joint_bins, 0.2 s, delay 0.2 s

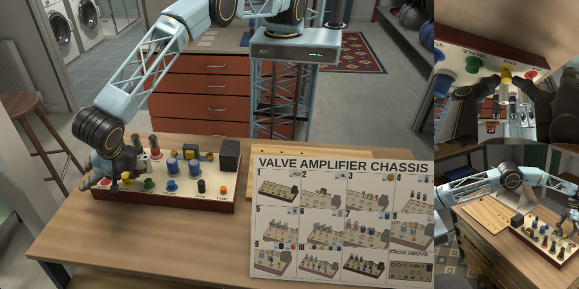R joints 16 72 -2 45 -20 81 53, 837 -348 97, -37 -25 -89, 46 -89 6, 21, tips 0 -24 176, 30 116 165, 0 20 178, -30 111 168. Torso joints 561. Base. Camera 1363 160 708, -74 -29 -61, -33 94 -5

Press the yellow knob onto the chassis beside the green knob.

128 128 128 128 128 127 128 9 128 128 128 128 128 128 128 128 128 128 128 128 128 128 128 128
